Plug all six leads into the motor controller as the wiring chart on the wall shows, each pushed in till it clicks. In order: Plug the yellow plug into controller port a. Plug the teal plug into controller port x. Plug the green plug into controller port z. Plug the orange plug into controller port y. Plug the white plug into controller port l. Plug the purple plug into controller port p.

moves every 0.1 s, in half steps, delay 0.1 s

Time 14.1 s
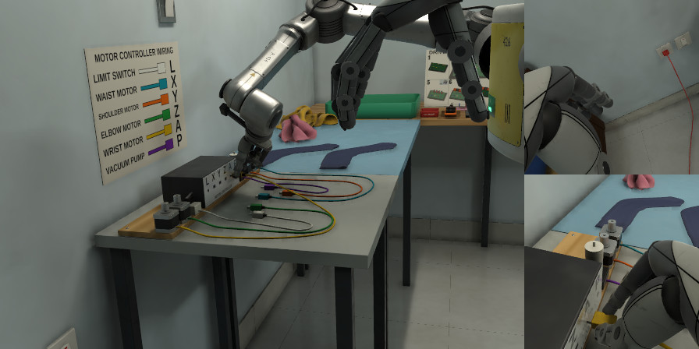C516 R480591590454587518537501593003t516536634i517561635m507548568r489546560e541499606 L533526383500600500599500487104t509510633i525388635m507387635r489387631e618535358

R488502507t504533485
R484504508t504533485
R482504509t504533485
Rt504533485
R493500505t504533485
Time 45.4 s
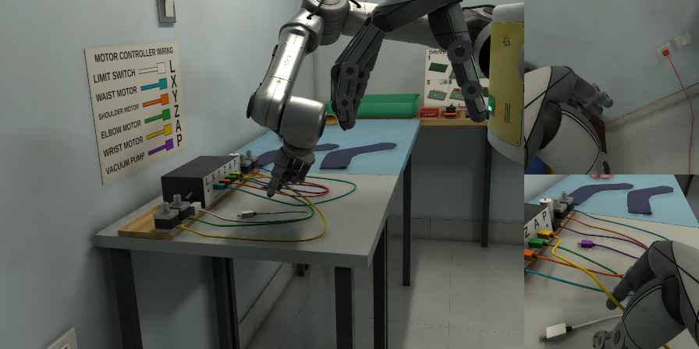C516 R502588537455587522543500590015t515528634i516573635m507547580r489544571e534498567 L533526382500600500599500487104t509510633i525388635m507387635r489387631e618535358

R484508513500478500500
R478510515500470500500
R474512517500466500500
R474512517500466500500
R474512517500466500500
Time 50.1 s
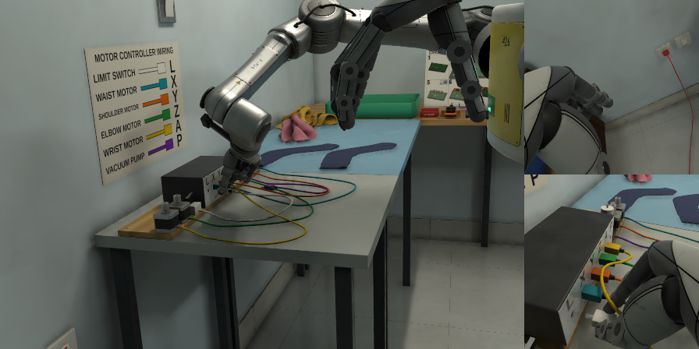C516 R473591556454587519537500593002t516538635i517564636m507548567r489547560e534503575 L533526383500600500599500487104t509510633i525388635m507387635r489387631e618535358

Rt502515495
Rt501515495
Rt502515495
Rt502515496
Rt502515496
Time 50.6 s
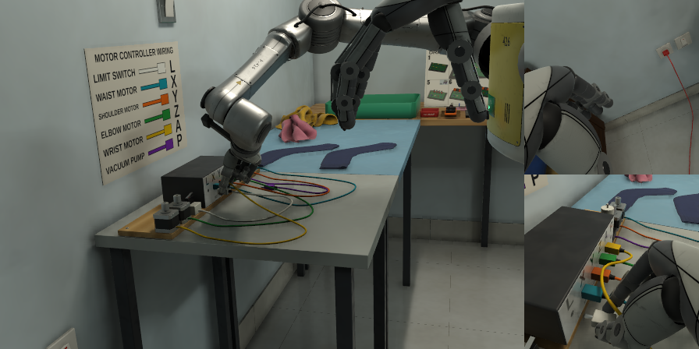C516 R473591556454587519537500593003t516537635i518564636m507548567r489547560e534503575 L533526383500600500599500487104t509510633i525388635m507387635r489387631e618535358

R501498502t502515495
R493498503t502516495
R486498503503500501500t502516495
R486498503t502516495
R491498504t502516495
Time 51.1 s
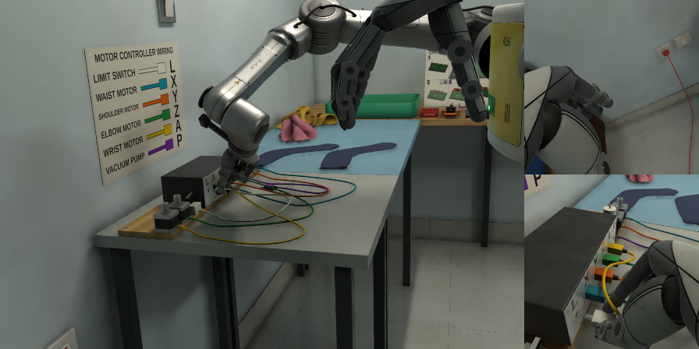C516 R471591556454586520537499593003t516537635i518564636m507548567r489547560e533504574 L533526383500600500599500487104t509510633i525388635m507387635r489387631e618535358

R493498505t502516495
R493498505t502515495
R495498504t502515495
R495498504t502515495
Rt502518494i502482494
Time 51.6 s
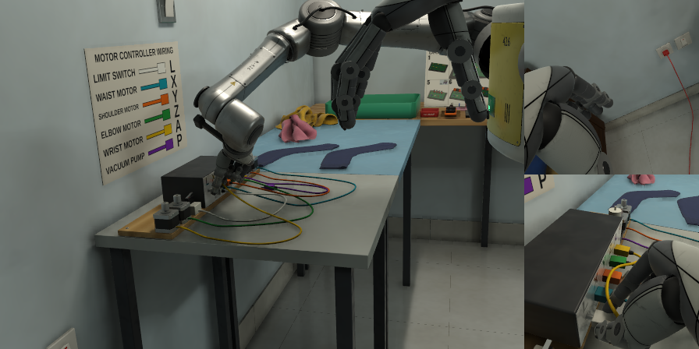C516 R469591557453586520537499593003t516537635i518564636m507548567r489547560e533505574 L533526383500600500599500487104t509510633i525388635m507387635r489387631e618535358

Rt502521493i503479492
Rt503524491i504476490
Rt503527490i504474489
Rt503529488i501470486
Rt503529488
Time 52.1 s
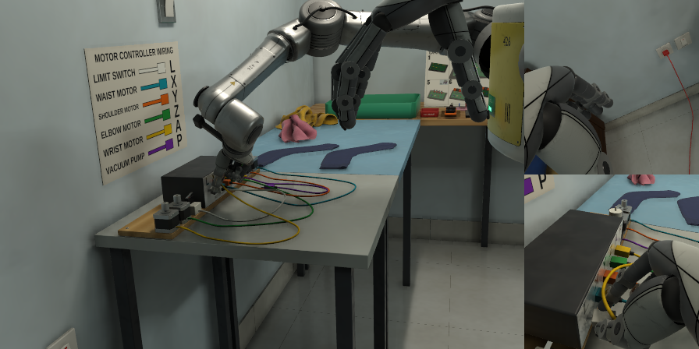C516 R469591557453586520537499593001t517539634i523564637m507548567r489547560e533505574 L533526383500600500599500487104t509510633i525388635m507387635r489387631e618535358

Rt503529487
Rt504530487i503470486
Rt503530487
R499500503t504533485i505467483
R495500504t505536483i507465482
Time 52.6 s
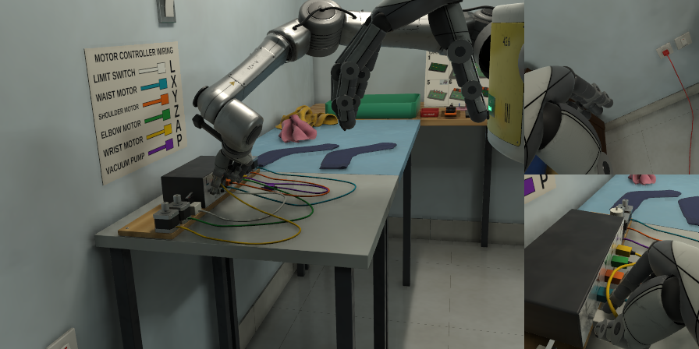C516 R468591557453586520537499593002t516538635i517564636m507548567r489547560e533505574 L533526382500600500599500487104t509510633i525388635m507387635r489387631e618535358

R490502508t504536483i507464482
R487504510t504536483
R483504511t504536483
R485504510t505536483
R488504509t504536482i507464481
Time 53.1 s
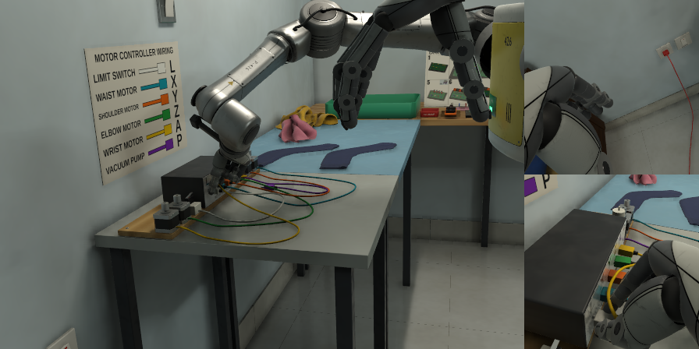C516 R467591557454586520537499593001t517539635i517564636m507548567r489547560e533506573 L533526382500600500599500487104t509510633i525388635m507387635r489387631e618535358

R498500505t505536483
R503500503t504536483
R505498502t505536483
R507498502t505536482
R507498502t505536482
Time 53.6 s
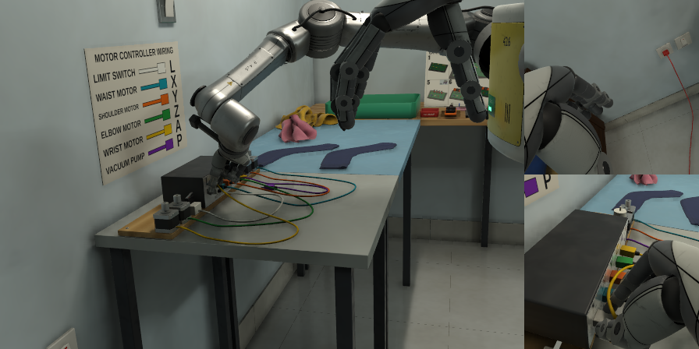C516 R467591557453586520536499593001t517539635i517564636m507548567r489547560e533505573 L533526383500600500599500487104t509510633i525388635m507387635r489387631e618535358

Rt505536482
Rt505536483
Rt505536483
Rt504535484i506465482
R503498503t502524490i504475489m500500502r501499503
R501498504t500504497i501495497m500499504r500499505
Rt498491499i498507499m500499507r501497508
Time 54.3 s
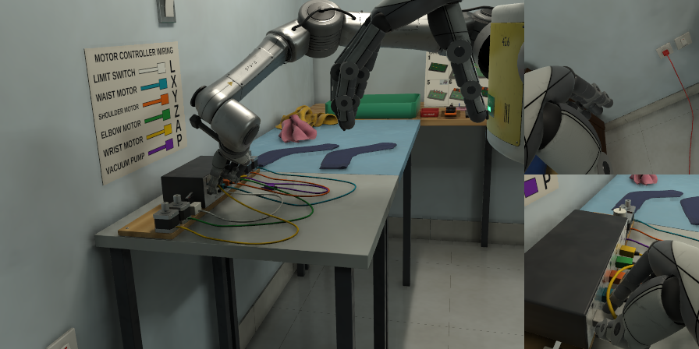C516 R467591557453586520537499593001t517538635i518564636m507548568r489547561e533505573 L533526383500600500599500487104t509510633i525388635m507387635r489387631e618535358

R503494501t499490500i498510500m500499506r500499506
R508476499t499491500i498510500r500499505
R519460503t499496500i499506500m499500502r500499503
R541460522500498500500t500499500m499500502
R560472543499496498500t500501500i500499500m500500502
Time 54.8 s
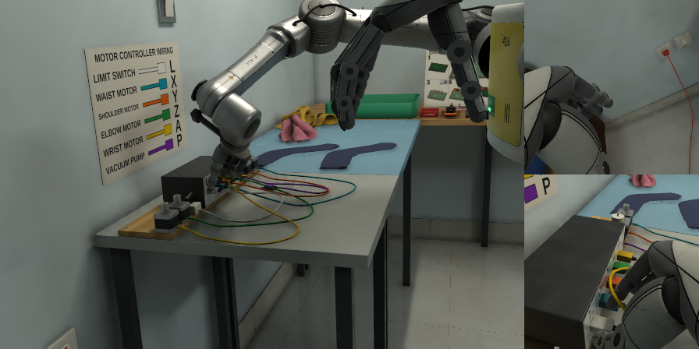C516 R468587557453586520537499593017t515527634i516574635m507547575r489544570e534502575 L533526382500600500599500487104t509510633i525388635m507387635r489387631e618535358

R571490560497496499500m500500502
R575504569499496498500m500500502
R576508573499496498500m500500502e522468567
R578508572499496498500i500499500m500500502e526470565
R580508572499496498500m500500502
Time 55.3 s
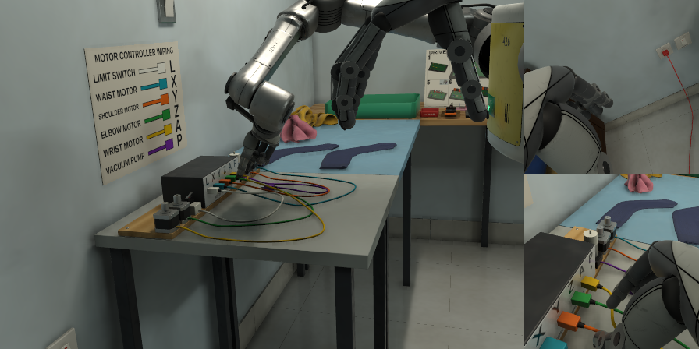C516 R486585572452586517532500595016t515528634i516574635m507547578r489543571e539490593 L533526383500600500599500487104t509510633i525388635m507387635r489387631e618535358

R579508570499496498500
R571508566499496498500
R564508559501496497500
R551506547
R537502533500500500500
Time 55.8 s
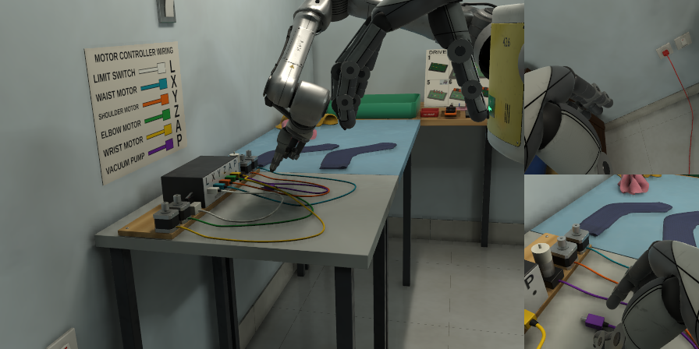C516 R505587589452587514527500596015t515528634i516573635m507546580r489543571e547485610 L533526383500600500599500487104t509510633i525388635m507387635r489387631e618535358

R519502516500500500500
R507500506
hold
hold
R487510505500498500500
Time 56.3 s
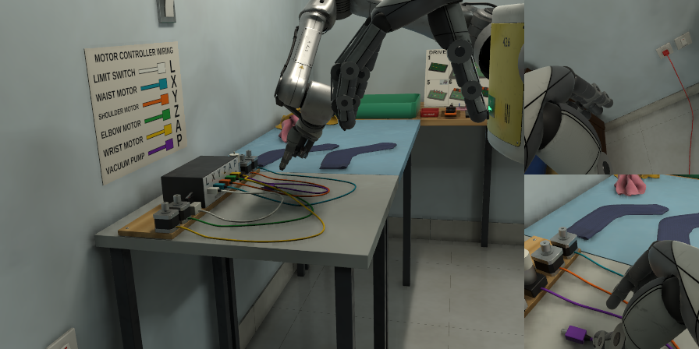C516 R510587593452587514527500596015t515528634i516573635m507546580r489543571e549485614 L533526382500600500599500487104t509510633i525388635m507387635r489387631e618535358

R474522510500496500500
R462534513500496500500
R458540514500494500500
R471540509
R487538505
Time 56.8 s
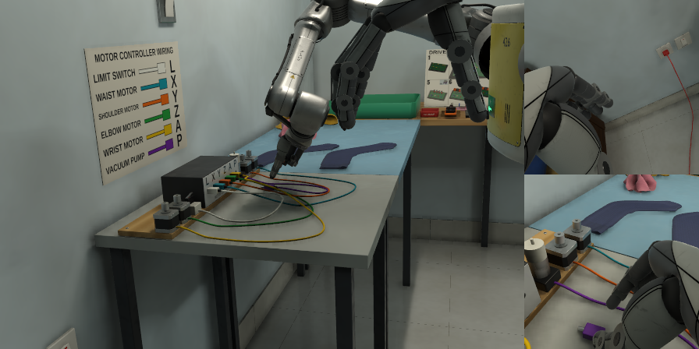C516 R502594595452587512524499597015t515528634i516573635m507546580r489543571e547490613 L533526383500600500599500487104t509510633i525388635m507387635r489387631e618535358

R497532503
R501526502
R503514501
hold
hold
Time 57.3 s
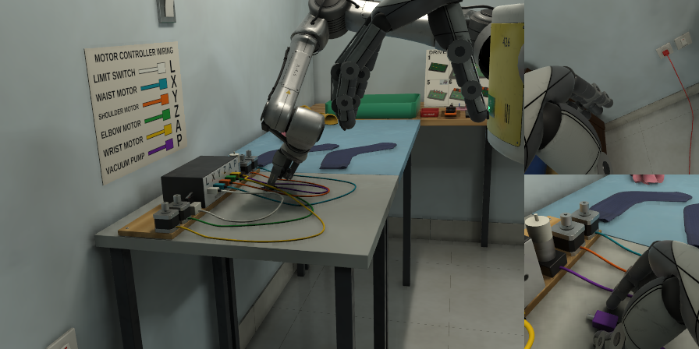C516 R500602596452587512523500597015t515528634i516573635m507546580r489543571e545496612 L533526382500600500599500487104t509510633i525388635m507387635r489387631e618535358

Ri500499500
Rt501503500i500496500
hold
Ri500495500
Rt500503500i500495500
Ri500495500
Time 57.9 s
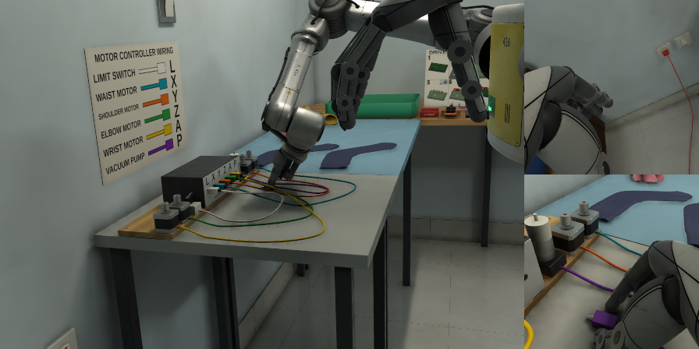C516 R500602596452587512523500597010t515531634i517568635m507547580r489543571e545496612 L533526383500600500599500487104t509510633i525388635m507387635r489387631e618535358

Rt500503500i500495500
Rt501503500i501495500
Rt501503500i501495500
Rt500499500i500499500
Rt501510497i502490496m500500499r500500499
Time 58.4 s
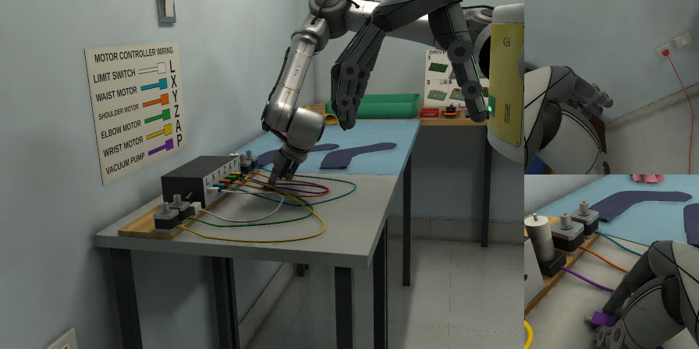C516 R500602596452587512523500597005t516533634i517563636m507547580r489543571e545496612 L533526383500600500599500487104t509510633i525388635m507387635r489387631e618535358

Rt502520493i503480491m500500497r500500497
R501496502t502524492i504478490m500500496
R501478502t501516496i502486495r500500497
R500452500t501512497i502490497m500500497r500500497e509466501
R496428500500502500500t501511497m500500497r500500497e516448502
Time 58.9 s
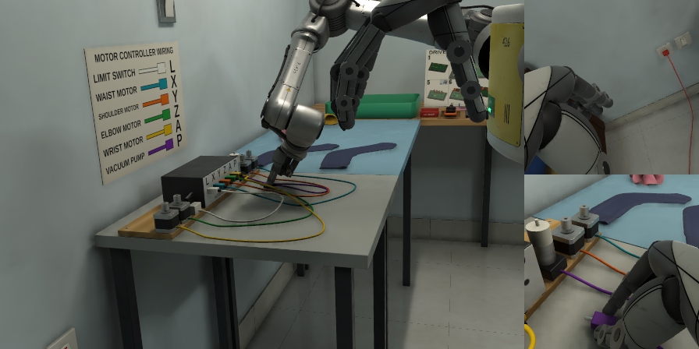C516 R500599596452587512523500597003t516535634i517561635m507547576r489543567e545495613 L533526383500600500599500487104t509510633i525388635m507387635r489387631e618535358

R484420502500508500500t501511497m500500497r500500497
R457446504500516500500t501512496i502487495m500500497r500501497
R435484504500522500500t501515495i502484493m500500497r500501497
R446518504500518500500t502518494i503481492m500500497
R474532504t502521492i504480491m500500497r500501498
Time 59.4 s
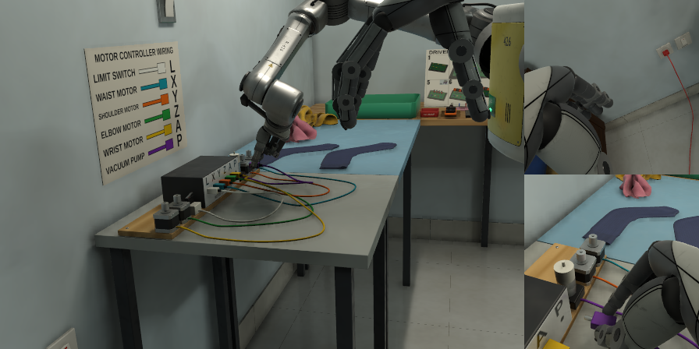C516 R490587597454587518535500594003t516534634i517561635m507547572r489544562e546488611 L533526382500600500599500487104t509510633i525388635m507387635r489387631e618535358

R495522504t502524491i504478490m500501497
Rt502522492i502479491r500501499
Rt501512497i498487495m500501498r500501499
Rt502510497i499489496r500502499
hold
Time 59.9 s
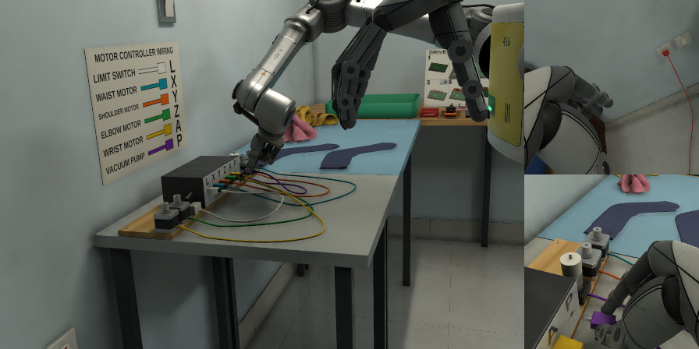C516 R488591597454587519537499593004t516534634i518561635m507548567r489546560e544492609 L533526383500600500599500487104t509510633i525388635m507387635r489387631e618535358

R501500502i501489496
hold
hold
hold
hold
R495498504497502499500
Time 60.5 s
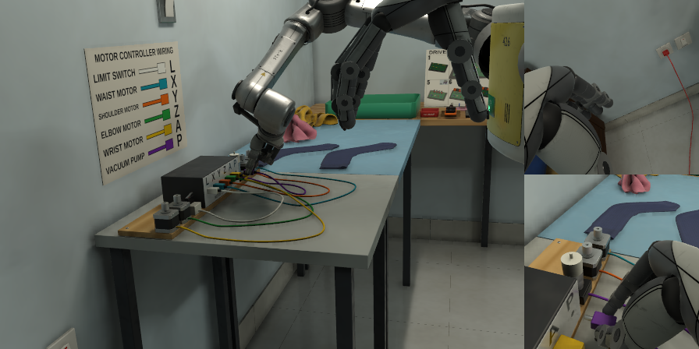C516 R488591597454587519536499593004t516534634i517561635m507548567r489547560e544492609 L533526383500600500599500487104t509510633i525388635m507387635r489387631e618535358

R488498507497504497500
R488498507
R491500506500502500500
R493498505
R493498505
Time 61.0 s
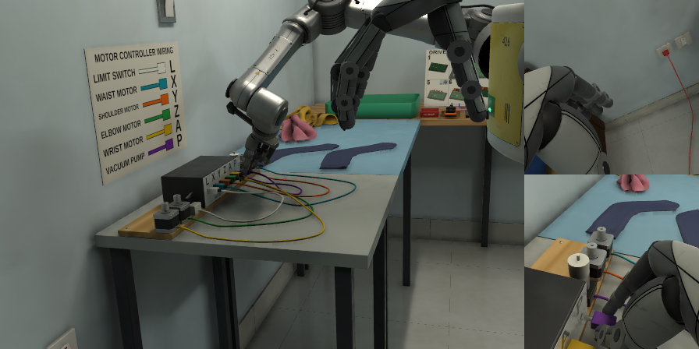C516 R485591598455588519539500592004t516534634i517561635m507548567r489547560e544494609 L533526383500600500599500487104t509510633i525388635m507387635r489387631e618535358

R495498504
R495500504
hold
Rt502513497i502488496
Rt503516495i503485494
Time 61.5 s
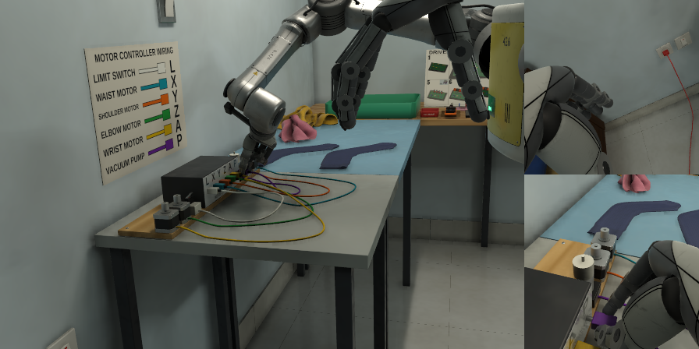C516 R484591599455588519539500592004t516534634i517561635m507548567r489547560e543494609 L533526382500600500599500487104t509510633i525388635m507387635r489387631e618535358

Rt503519494i503483493
R499500503t503524491i504477490m500500501
R493500505t504530487i505471485
R490500506t505532486i506469484
R484502508t505532486
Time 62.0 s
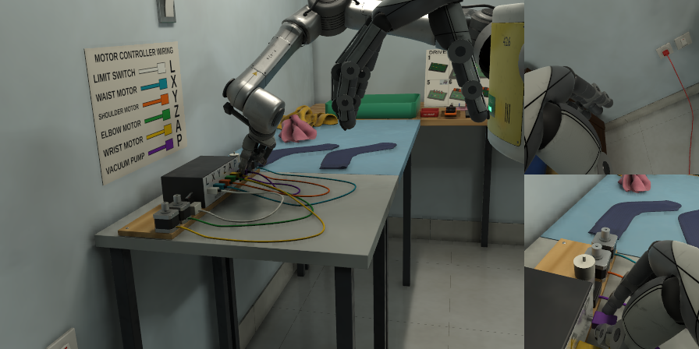C516 R483591599456588519539500592003t516536633i518561635m507548568r489547560e543495609 L533526382500600500599500487104t509510633i525388635m507387635r489387631e618535358

R482502509t505531486
R482502509t504531486
R490502506t504531486
R497500503t503531487i506468483
R501498504t503531487
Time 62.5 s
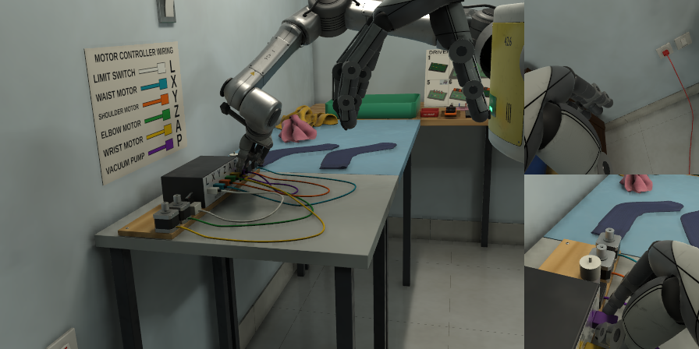C516 R482591599456588519539500592003t516536633i518561635m507548568r489547560e543495608 L533526382500600500599500487104t509510633i525388635m507387635r489387631e618535358

R505498502t503531487
R506498500t504531486
Rt504531486
Rt504531486
Rt504531486
Rt504531486
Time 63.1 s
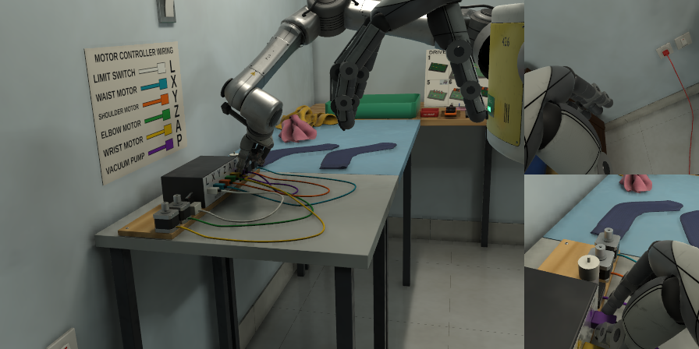C516 R482591599455587519539500592003t516536633i518561635m507548568r489547560e543495609 L533526383500600500599500487104t509510633i525388635m507387635r489387631e618535358

Rt503524491i504475488
R503498501t501508498i501491497
R501498502t500499500i500501500
R501498502
R501494502
R508476499t500500499i500500499
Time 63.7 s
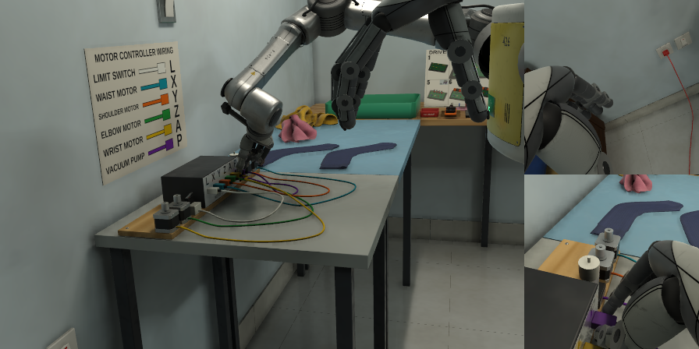C516 R482591599455587519539500592006t516534634i518563636m507548568r489547560e543495609 L533526382500600500599500487104t509510633i525388635m507387635r489387631e618535358

R514454492t500498500i500502500
R522440468t499494500i499509500m500499503r500498503
R527438442500498500500t499491501i499512501m500498505r500499505
R529442422500496500500t498489501i499513500m500499508r500499506e496458458
R529446411501496502500t498491501i499510500r500499506
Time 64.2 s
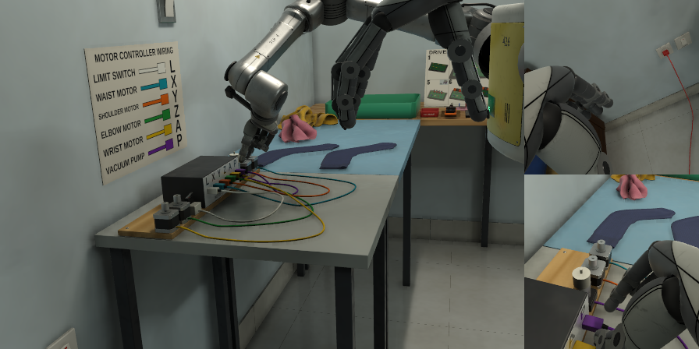C516 R486580592455587518538500593014t515528633i517571635m507547571r489546563e545487608 L533526383500600500599500487104t509510633i525388635m507387635r489387631e618535358

R529448405t499495500m500500506r500499505
R530450407500496500500r500498504
R528450412r500499503
R524454420500496500500
R520464436m500500501
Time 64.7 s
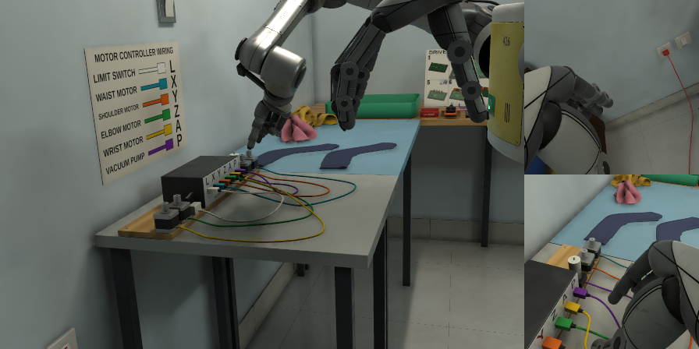C516 R493565566453587517535500594027t514520634i516581635m507547579r489544571e544476592 L533526383500600500599500487104t509510633i525388635m507387635r489387631e618535358

R515476456
R508488477
hold
hold
hold
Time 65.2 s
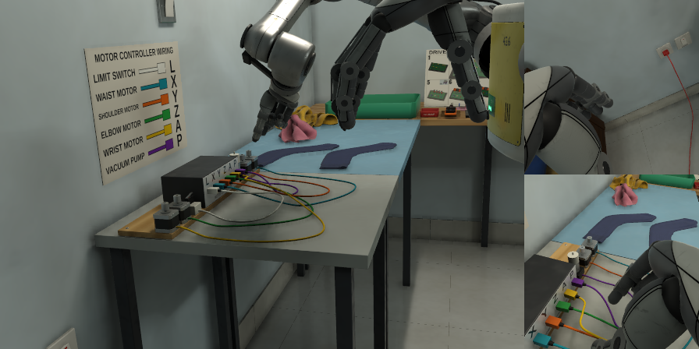C516 R495561557453587517534500594027t514520634i516581635m507547580r489544571e543475587 L533526383500600500599500487104t509510633i525388635m507387635r489387631e618535358

hold
hold
hold
hold
hold
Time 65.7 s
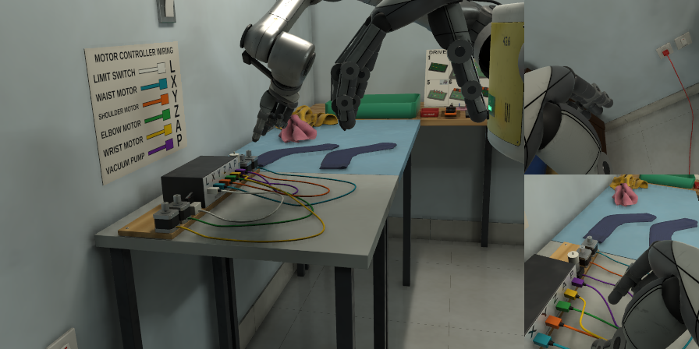C516 R495561557453587517534500594027t514520634i516581635m507547580r489544571e543475587 L533526383500600500599500487104t509510633i525388635m507387635r489387631e618535358

hold
hold
hold
hold
hold
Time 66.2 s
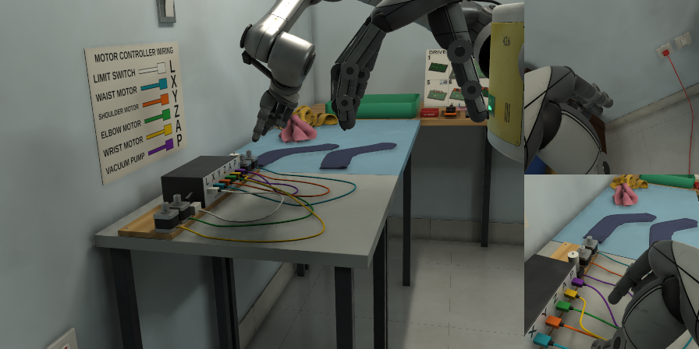C516 R495561557453587517534500594027t514520634i516581635m507547580r489544571e543475587 L533526383500600500599500487104t509510633i525388635m507387635r489387631e618535358

done
